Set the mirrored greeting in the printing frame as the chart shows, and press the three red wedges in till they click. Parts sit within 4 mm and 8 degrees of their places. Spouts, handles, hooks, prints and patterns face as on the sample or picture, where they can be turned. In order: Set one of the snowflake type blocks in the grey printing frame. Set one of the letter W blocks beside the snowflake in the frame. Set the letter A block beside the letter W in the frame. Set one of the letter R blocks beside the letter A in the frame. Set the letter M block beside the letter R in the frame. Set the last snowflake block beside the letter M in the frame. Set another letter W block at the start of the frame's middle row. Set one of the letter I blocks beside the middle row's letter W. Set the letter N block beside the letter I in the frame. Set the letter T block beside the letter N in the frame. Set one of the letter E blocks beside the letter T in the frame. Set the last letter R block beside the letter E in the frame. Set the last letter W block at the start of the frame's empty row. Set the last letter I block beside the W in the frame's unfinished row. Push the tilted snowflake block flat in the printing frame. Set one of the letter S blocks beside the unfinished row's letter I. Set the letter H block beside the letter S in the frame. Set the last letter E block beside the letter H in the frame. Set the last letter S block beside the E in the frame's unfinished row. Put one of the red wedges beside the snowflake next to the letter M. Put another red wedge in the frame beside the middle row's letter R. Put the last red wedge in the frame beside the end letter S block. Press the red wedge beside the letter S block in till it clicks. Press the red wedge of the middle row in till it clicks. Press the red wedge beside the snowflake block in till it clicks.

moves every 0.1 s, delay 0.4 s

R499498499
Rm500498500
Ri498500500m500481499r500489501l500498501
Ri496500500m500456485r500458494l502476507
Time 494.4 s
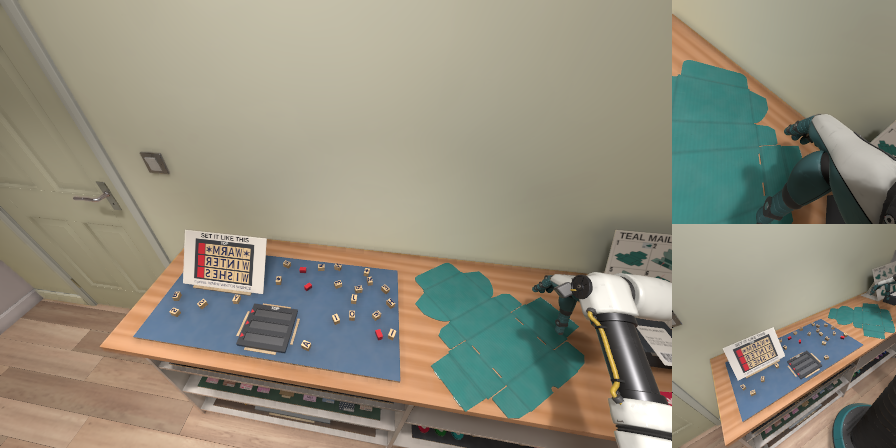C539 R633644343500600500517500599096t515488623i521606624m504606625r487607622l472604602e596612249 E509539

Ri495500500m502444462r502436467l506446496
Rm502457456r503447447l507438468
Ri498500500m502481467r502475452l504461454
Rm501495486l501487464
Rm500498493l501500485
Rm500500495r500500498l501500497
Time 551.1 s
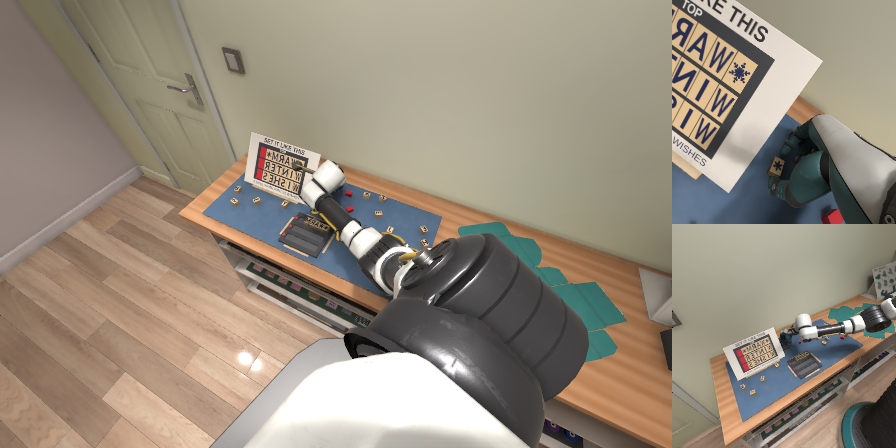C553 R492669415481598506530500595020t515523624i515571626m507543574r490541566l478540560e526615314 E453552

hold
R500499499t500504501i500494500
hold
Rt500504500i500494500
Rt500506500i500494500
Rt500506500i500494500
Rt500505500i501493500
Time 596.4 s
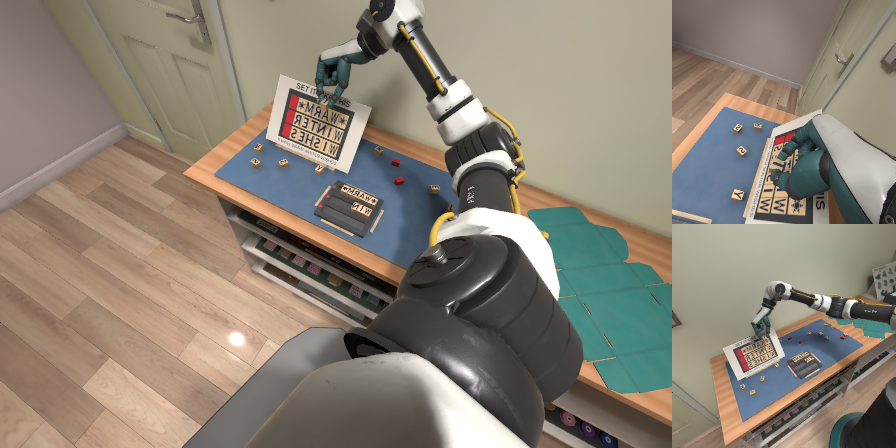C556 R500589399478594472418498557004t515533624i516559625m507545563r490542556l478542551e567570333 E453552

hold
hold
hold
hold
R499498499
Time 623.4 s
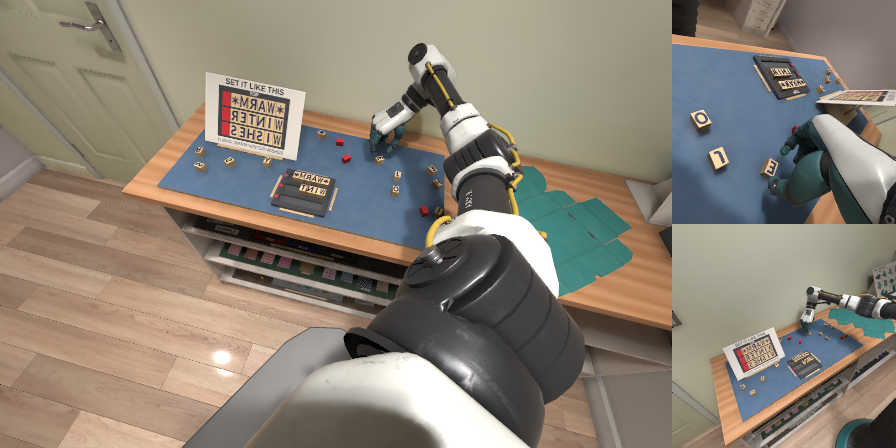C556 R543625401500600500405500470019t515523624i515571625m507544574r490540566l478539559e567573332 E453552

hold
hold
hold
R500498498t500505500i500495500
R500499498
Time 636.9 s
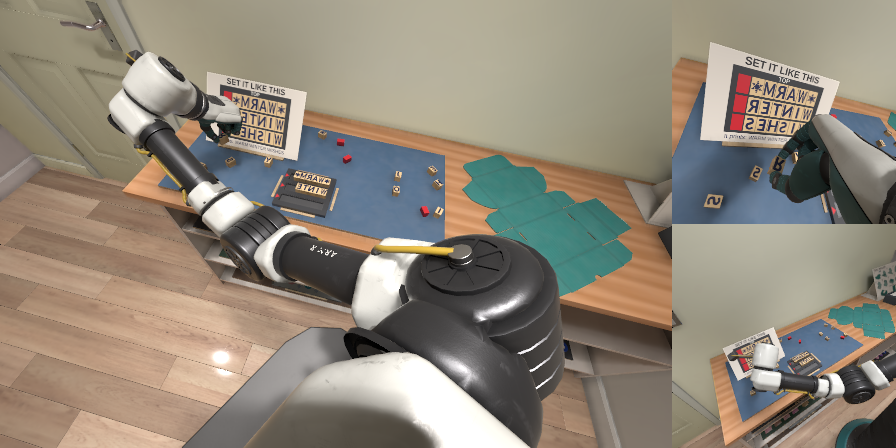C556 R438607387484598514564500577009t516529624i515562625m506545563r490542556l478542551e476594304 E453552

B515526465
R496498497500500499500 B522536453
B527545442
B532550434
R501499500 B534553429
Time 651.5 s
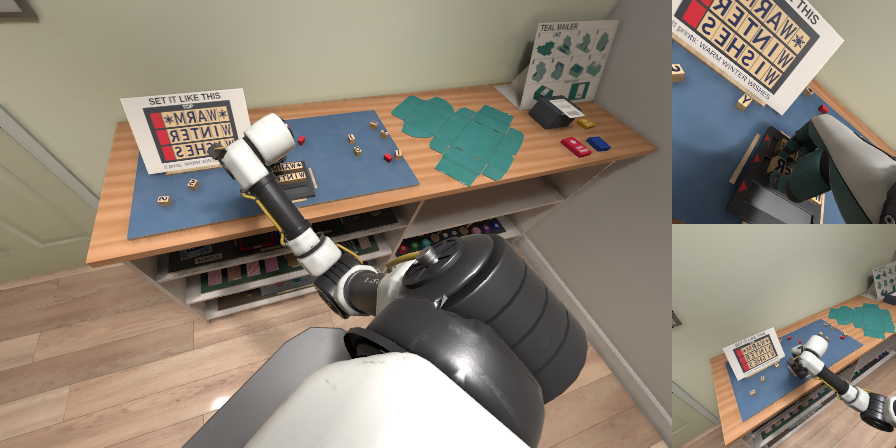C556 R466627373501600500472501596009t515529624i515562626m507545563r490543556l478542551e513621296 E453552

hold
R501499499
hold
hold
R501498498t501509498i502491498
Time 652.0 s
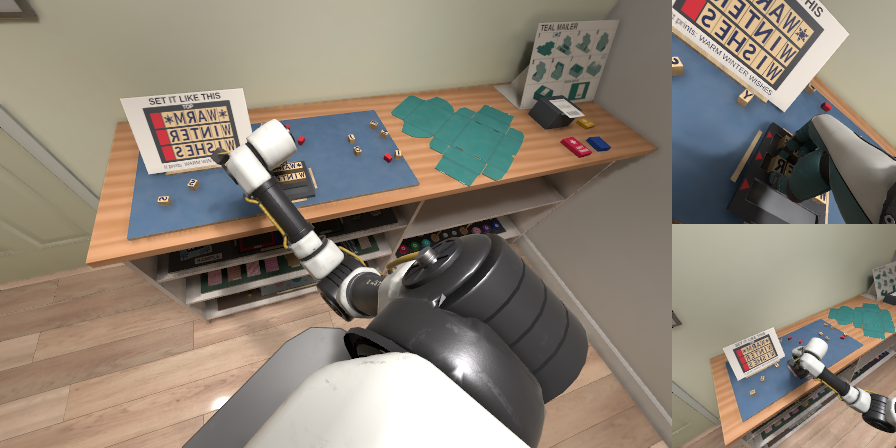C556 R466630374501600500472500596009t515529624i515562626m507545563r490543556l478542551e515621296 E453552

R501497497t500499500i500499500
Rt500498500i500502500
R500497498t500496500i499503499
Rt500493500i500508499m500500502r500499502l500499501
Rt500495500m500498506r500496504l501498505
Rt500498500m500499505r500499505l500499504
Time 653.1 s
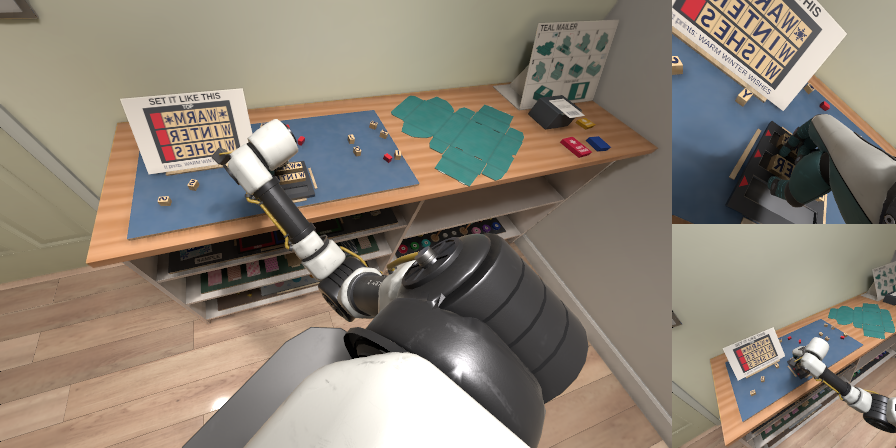C556 R467629373501600500472500596018t515523624i515568625m507544569r490541560l478540555e515622296 E453552

R496480518499503504500
R493479536498506508500i500498500r500499501
R490485555498508511500r500499501
R488493567498510513500
R487497572498511515500
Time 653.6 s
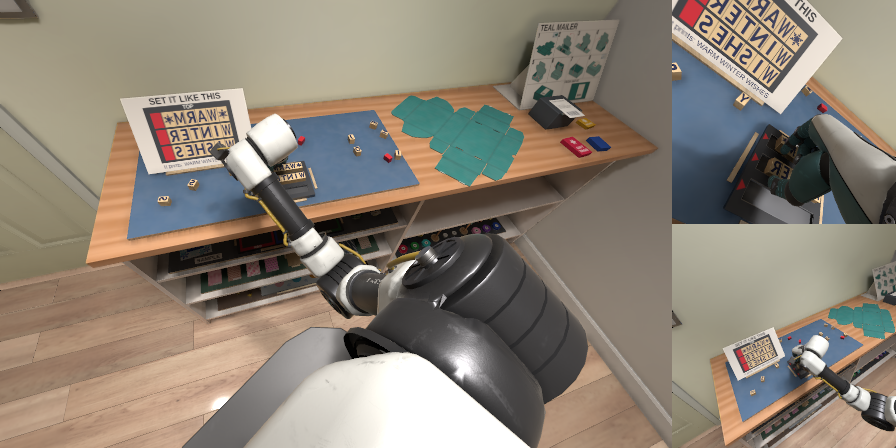C556 R466626374499600500472500596019t515524624i515573626m506543573r490541565l479539559e515621297 E453552

R487498570499511515500
R488499564500510514500
R489501557500509513500
R492504546501508510500
R494505537501507508500
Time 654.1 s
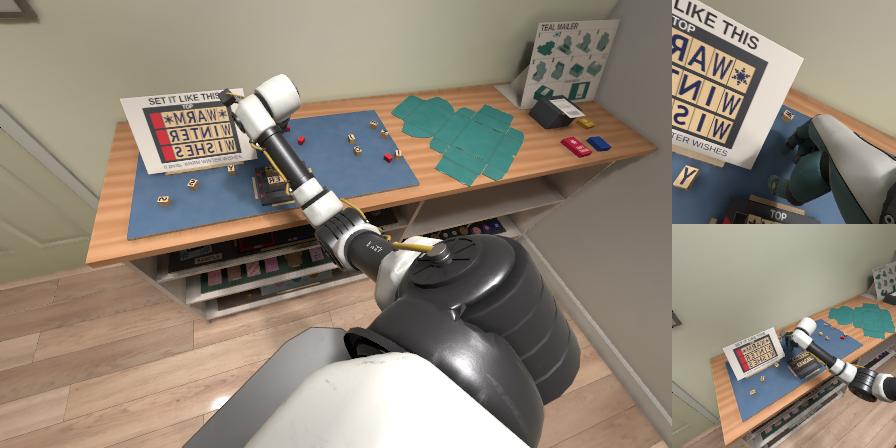C556 R460622404479598496487501599019t515524624i515571626m506543574r490540566l479539560e513608316 E453552

R495505524501504506500
R496502515501503504500
R498501506
R499499501
hold
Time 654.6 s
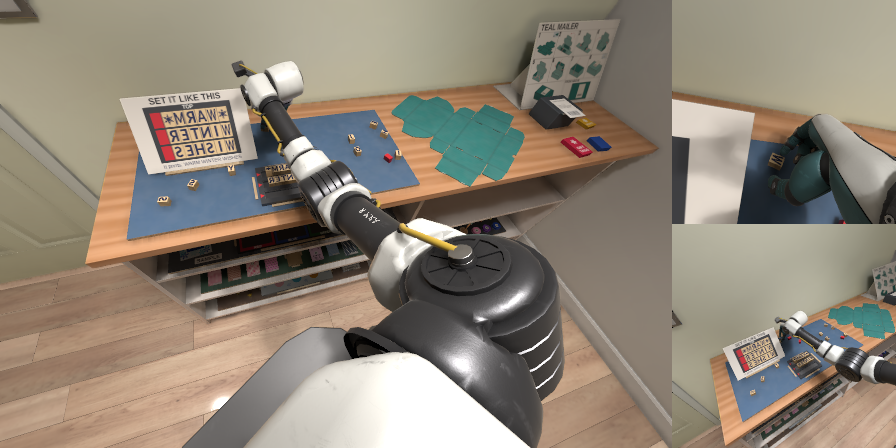C556 R455624430461592500501501600019t515524624i515571626m506543574r490540566l479539560e503587329 E453552

hold
hold
hold
R501497498
R501497497
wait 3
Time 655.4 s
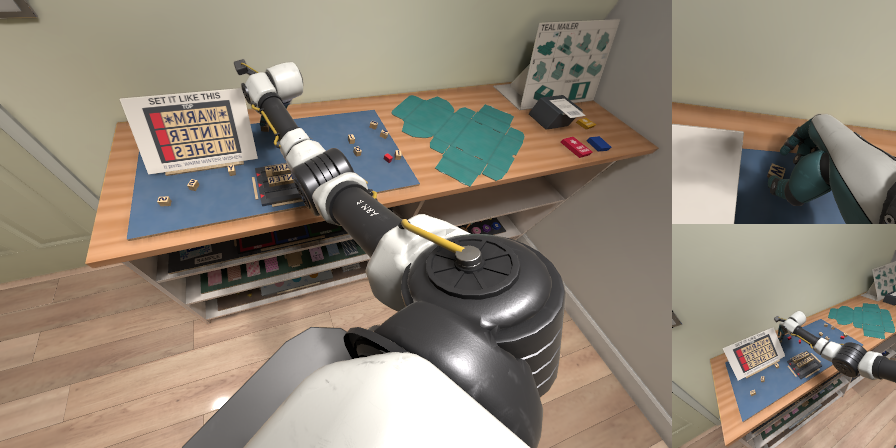C556 R454625432459591501502500600019t515524624i515571626m506543574r490540566l479539560e501585330 E453552

R501499498t500502499i500496499
Rt500507499i501491498m500500499r500500499l500500499
R501500498t500503499i500495499m500501500r499500500l501500500
R500501498t500507499i501492499m500500498r500500498l500501498
R500505498t500497501i500503501m500500501r500500501l500500501
R500508498t500504500i500497500m499500500r501500500l500500499
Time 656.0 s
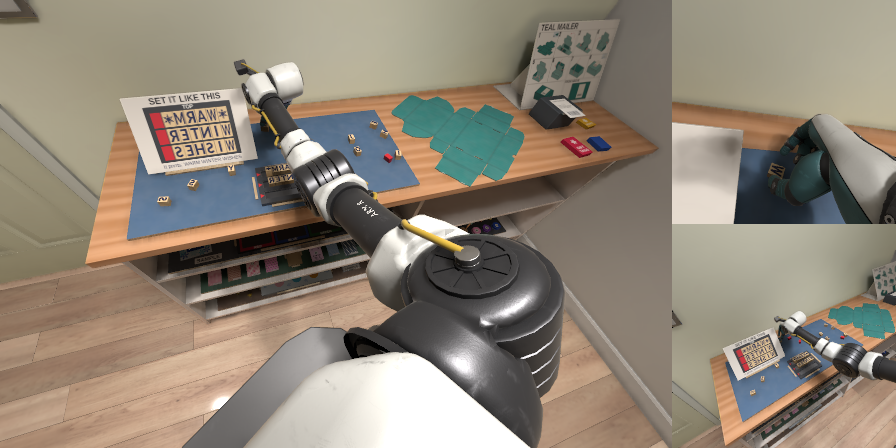C556 R455625432460591501502500600015t515526624i515567625m506543574r490540566l479539560e502585330 E453552

R500509498t500497501i499504501m500500502r500500501l500500501
R500508498
hold
hold
Ri500501500
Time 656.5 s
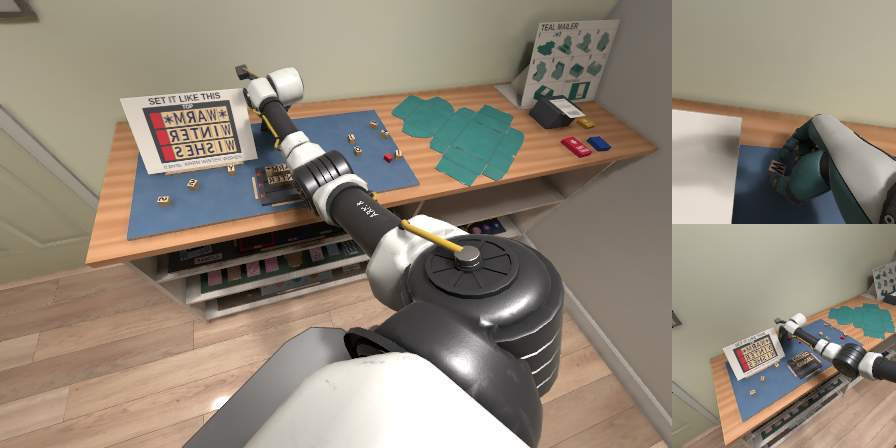C556 R455629432460591501502500600009t515530624i516564625m506543573r490540566l478539559e501585330 E453552

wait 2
R500499498t500505500i500495500
hold
Rt500505500i500494500
R501498498t500504500i501494500
Rt500504500i501494500
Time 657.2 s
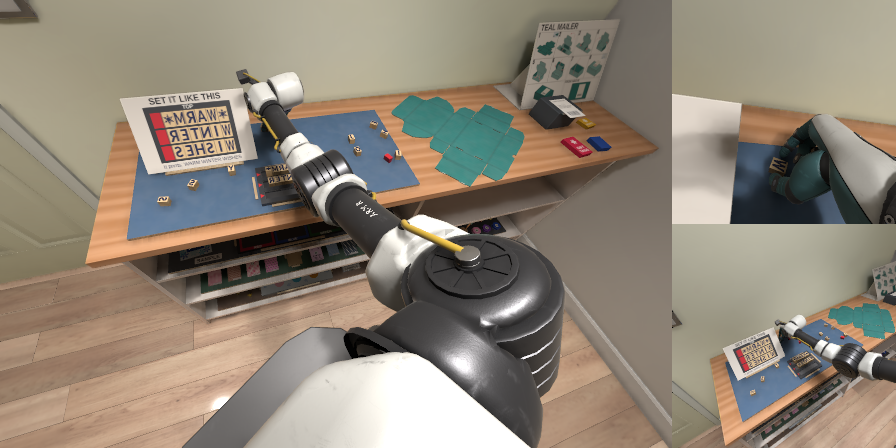C556 R455630432460591501502500600013t515527624i515567626m506543575r490540566l478539559e501585330 E453552

Rt500501499i500497499
R500496498t500507498i501492497m500500498r500500499l501500499
R500492498t501513495i502486494m500500497r500500497l501500497
R500486498t502518494i503484494
R502482497501498500500m500500497r500500497
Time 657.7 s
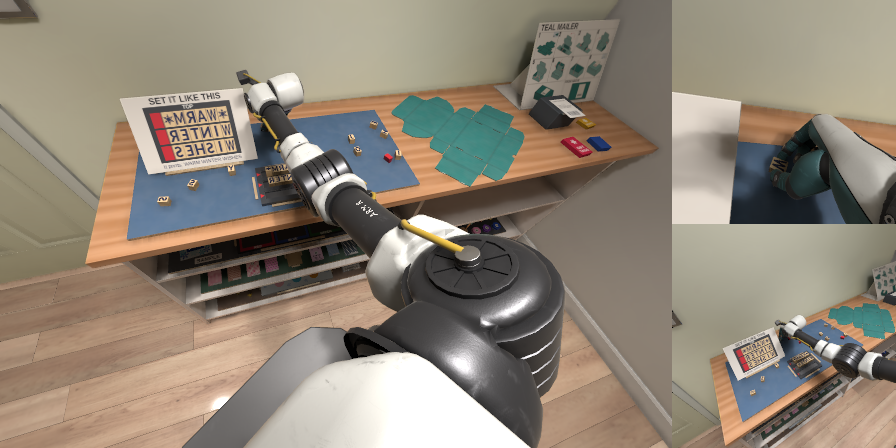C556 R455631432459591501502500600005t515532625i516560626m506543575r490540566l478539559e501585330 E453552

R507478490500490500500m500500497r500500497l501500498
R513478483500480500500m500500497l501501498
R519485475500469500500m500500497r500500497l501501498
R521495471500462500500m500500497r500500497l500500498
R520501471500463500500
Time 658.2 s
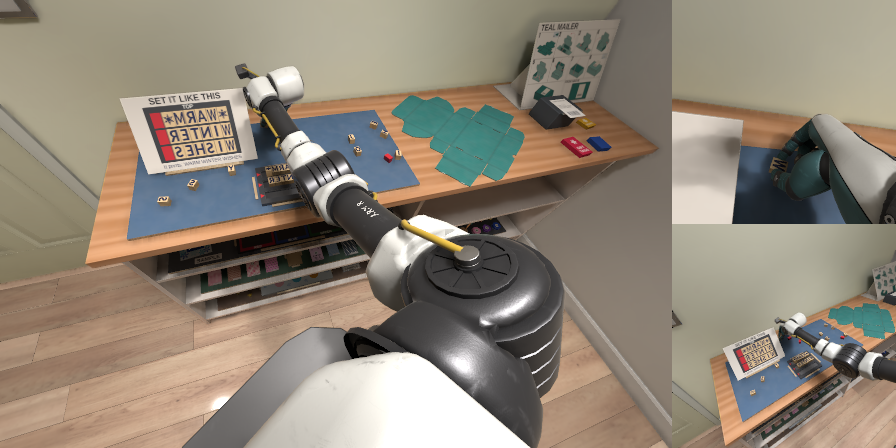C556 R455626431460591501500500600004t515533624i516559625m506544571r490540562l479539557e502586330 E453552

R516503475500468501500m500500497r500501497l500500498
R512503480499476501500
R508501486499484500500m500500497l500501498
R504499492500492500500
R502498496500497500500m500501498r499501499l500501499
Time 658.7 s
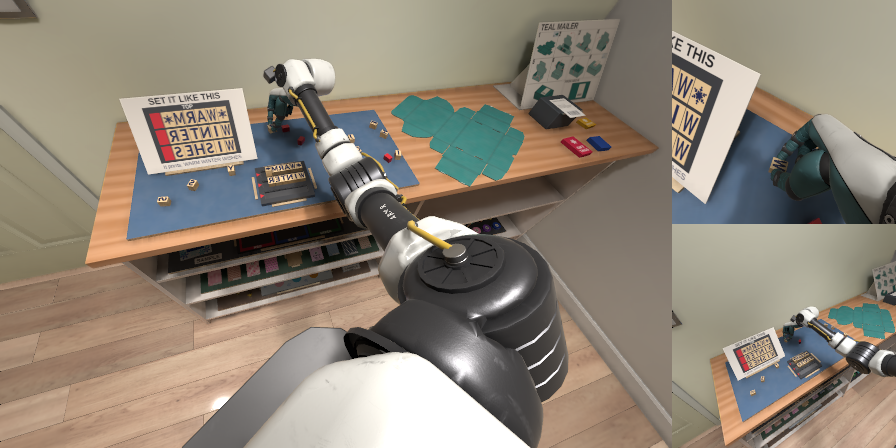C556 R463623419465592480450500587004t515533624i516559625m507544567r490540559l479540553e518590332 E453552

hold
hold
Rr500502499l500501500
R500500498
R500505498
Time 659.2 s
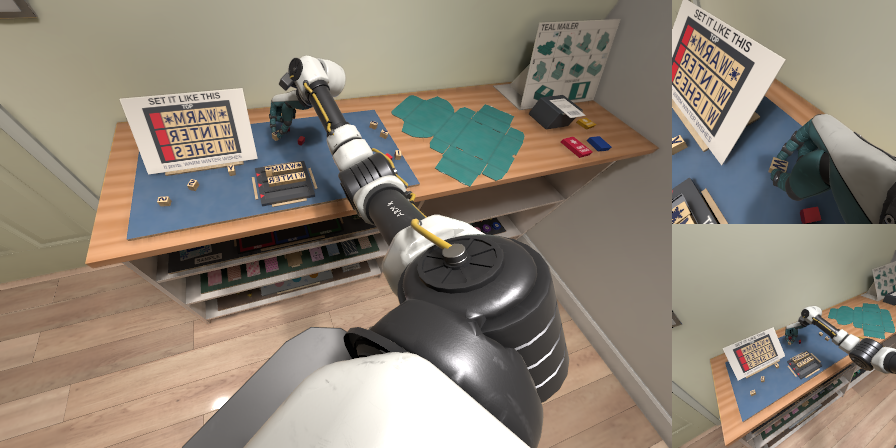C556 R467624414470591473434500575004t515533624i516559625m507544563r490541556l478541551e522589334 E453552

R500511498
R500513498
R500511498
R500508499
R500504498
R500500498
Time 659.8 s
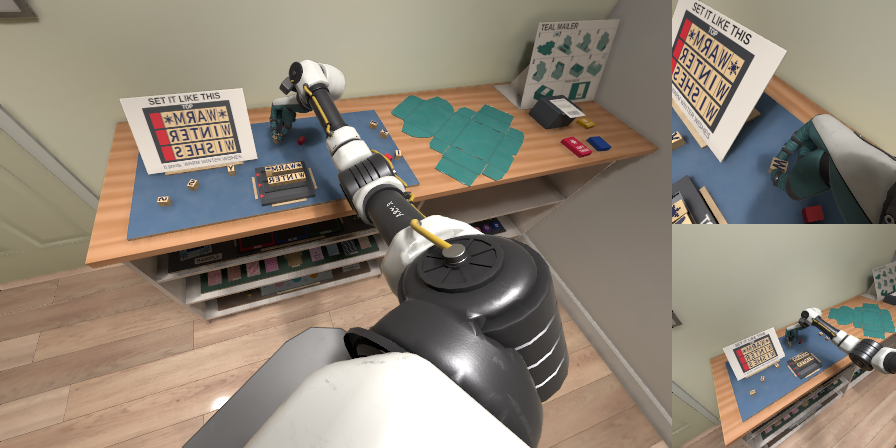C556 R467628414470591473434500575004t515533624i516559625m507545563r490543556l478542551e522589333 E453552

Rt503517494
hold
hold
Rt501508498i501492498
R500496498t499500500i500499500
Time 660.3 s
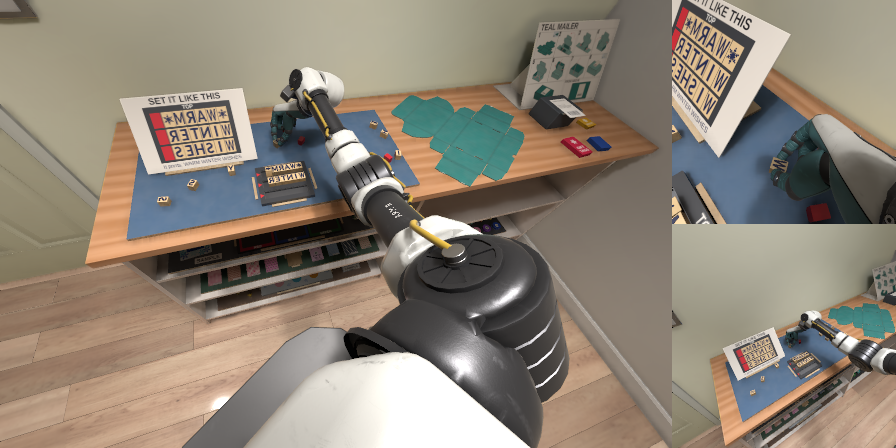C556 R466631414470591473434500575004t515533624i516559625m507545563r490543556l478542551e521590333 E453552

R500495498t500497500i500502500
R501493499t500496500i500503499
R501486498t500491500i500510499m500500502r500499502l500499501
R501478498500501500500t499491500i499510500m500500504r500496503l501498505
R501479498501507499500t499495500i499507500m500500506r500499505l500499503
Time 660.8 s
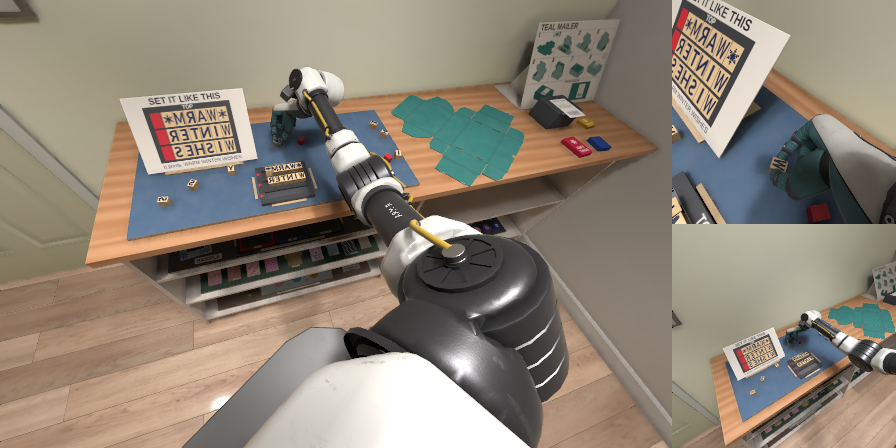C556 R466630414469591473434500575006t516531624i516561626m507545563r490543556l478542551e521590333 E453552

R501486497501515498500m500500506r500499503l501498506
R500493496502522498500m500500506r500500506
R500496496502527497500m500499505r500499505
R500497496502532496500r500500504l500500502
R499498495501534496500r500500502
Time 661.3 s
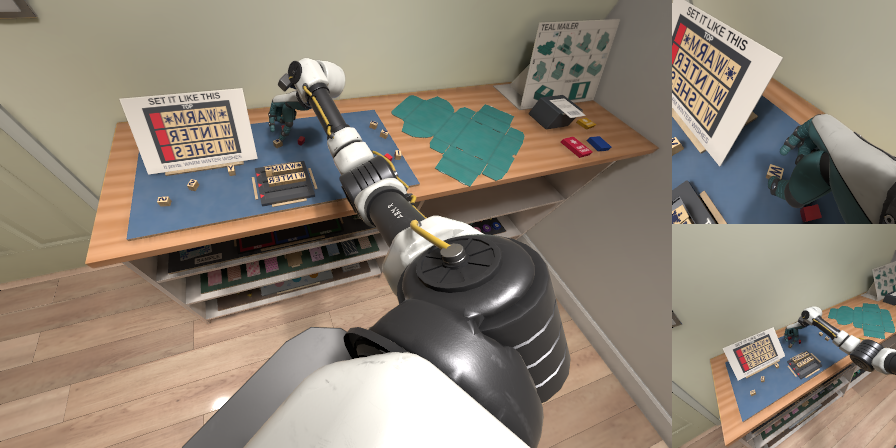C556 R467624414468592477441500581020t515523624i515570625m507545569r490541560l478540555e524592332 E453552

R499499495501536496500
R499500496501537495500m500500501r500500501
R499500497500538495500
R498501497499538495500
R498501497498537495500
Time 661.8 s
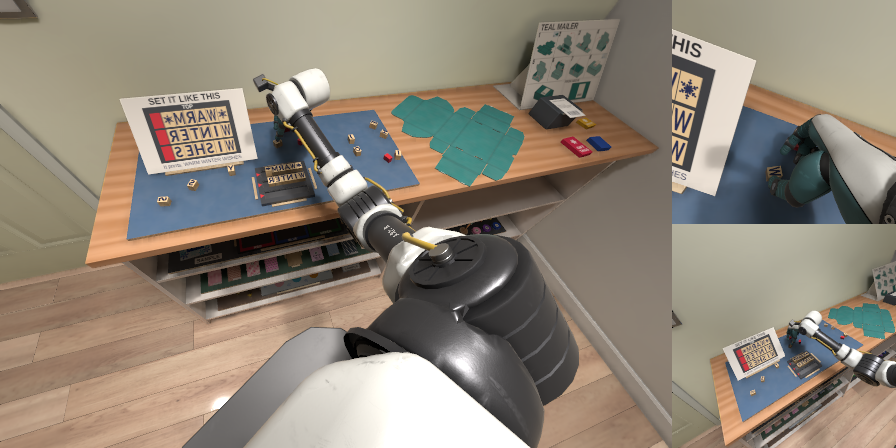C556 R467623414467594495485500599019t515523624i515571625m507543573r490540565l478539559e523602324 E453552

R498500497498535495500
R498499497498531495500
R499500498498526496500
R499500498498519498500
R500499498498513499500
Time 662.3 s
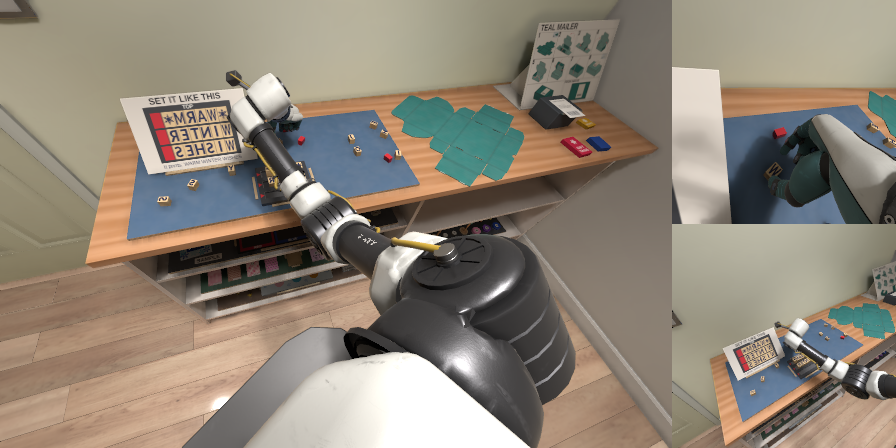C556 R467624414477596512546500589019t515523624i515571625m507543574r490540566l478539559e506603318 E453552

hold
hold
hold
hold
R499505499
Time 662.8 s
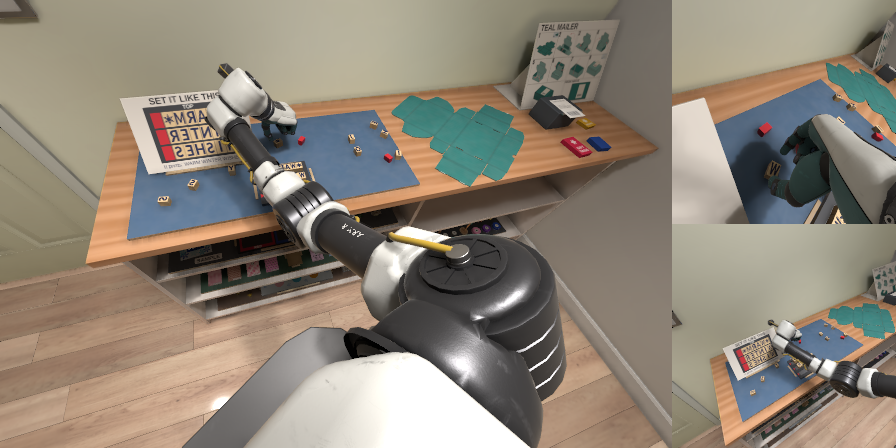C556 R467625414486598516575500566019t515523624i515571625m507543574r490540566l478539559e493594320 E453552

R500512499500498500500
R500514499
R501510499
R500504498
hold
hold
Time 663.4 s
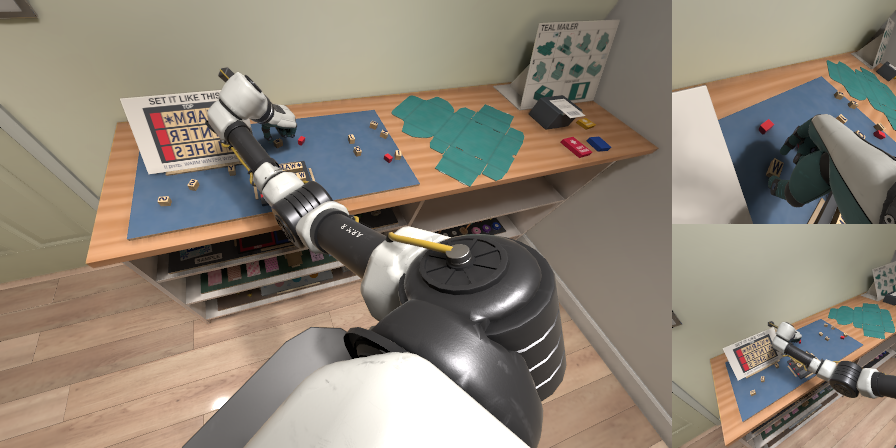C556 R467629414486598515574500568019t515523624i515571625m507543574r490540566l478539559e494595319 E453552

hold
hold
hold
R500498500
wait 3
Rt500504500i499497500
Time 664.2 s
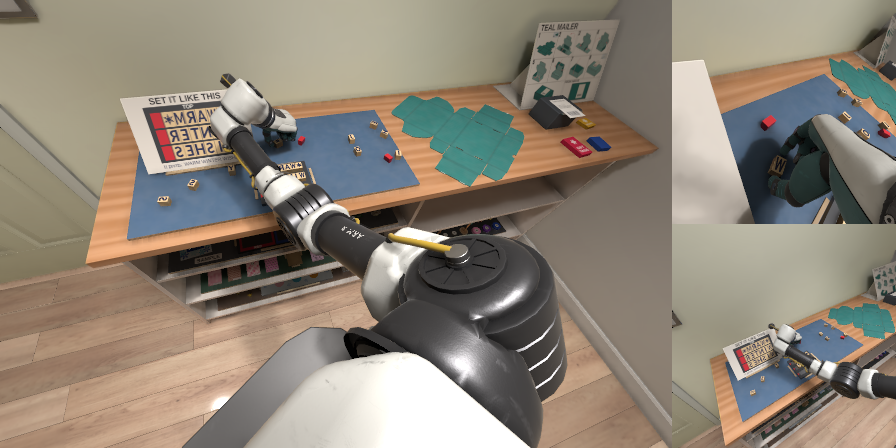C556 R467631414486598515574500568019t515523624i515571625m507543574r490540566l478539559e494596319 E453552

hold
Ri500497500
Rt500503500i500496500
Rt500503500i500496500
Rt500503500i500496500
R500496498t500503500i500496500
R500493498t500501500i500498500
